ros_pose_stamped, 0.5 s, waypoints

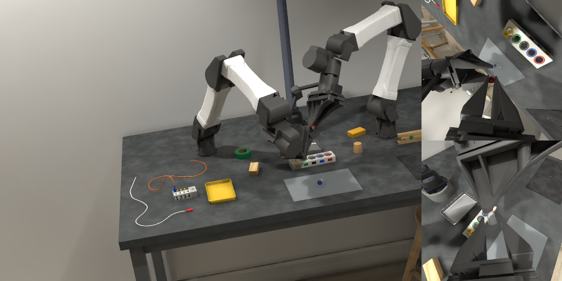R 264 44 124, -57 55 -61, 57 80 19, 32. L 240 54 144, 58 -26 -78, -40 74 -54, 12. Camera 2055 -21 923, -91 -12 -40, -7 99 -14
right_pose: {position: {x: 0.2642, y: 0.0439, z: 0.1244}, orientation: {x: -0.236, y: -0.864, z: -0.214, w: 0.389}}
right_gripper: {position: 0.0321}
left_pose: {position: {x: 0.2399, y: 0.0539, z: 0.1437}, orientation: {x: -0.284, y: 0.898, z: -0.222, w: 0.250}}
left_gripper: {position: 0.0124}

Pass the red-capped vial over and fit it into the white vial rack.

right_pose: {position: {x: 0.2964, y: -0.0036, z: 0.1103}, orientation: {x: -0.260, y: -0.855, z: -0.226, w: 0.388}}
left_pose: {position: {x: 0.2249, y: 0.0690, z: 0.1190}, orientation: {x: -0.277, y: 0.940, z: -0.119, w: 0.159}}
left_gripper: {position: 0.0082}
